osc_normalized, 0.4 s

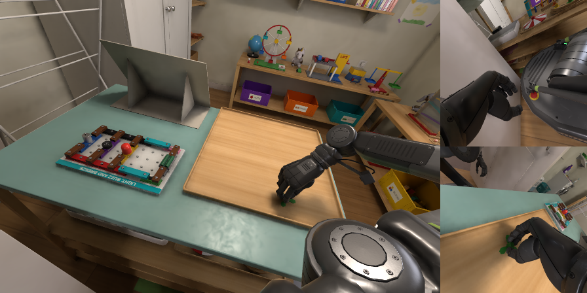R 184 -484 784, 0 0 -100, 37 93 0, 10, tips 15 34 124, 24 59 126, 6 59 125, -10 40 66, -21 39 60. L 23 255 439, 5 -16 -99, -84 53 -13, 31, tips 15 -23 124, 21 -70 126, 4 -70 125, -12 -71 122, -28 -73 109. Base. Head -45 34. Camera 150 -64 1246, 47 -59 -66, -69 -71 14

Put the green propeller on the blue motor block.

[0.000, 0.000, 0.000, 0.000, 0.000, 0.000, 1.00, 0.003, 0.030, -0.010, -0.004, -0.016, -0.006, 0.000, -0.013, -0.006, 0.000, -0.001, -0.010, 0.000, 0.000, 0.000, 0.000, 0.000, 0.000, 0.000, 0.000, 0.000, 0.35, 0.000, 0.000, 0.000, 0.000, 0.000, 0.000, 0.000, 0.000, 0.000, 0.000, 0.000, 0.000, 0.000, 0.000, 0.000, 0.000, 0.000, 0.000, 0.000, 0.000]
